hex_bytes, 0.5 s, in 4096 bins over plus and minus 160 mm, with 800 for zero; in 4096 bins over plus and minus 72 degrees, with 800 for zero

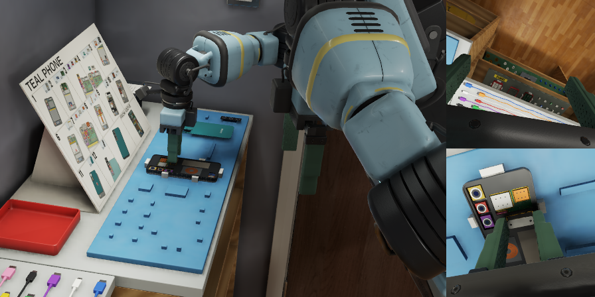R -62 700 1347, 0 100 -1, 16 1 99, 29. L 129 409 784, 0 100 0, 10 0 -99, 110. Base. Camera 744, 3 45 89, 100 -7 0

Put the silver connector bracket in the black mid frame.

7FE803824800800800C11800800800800800800000800800800
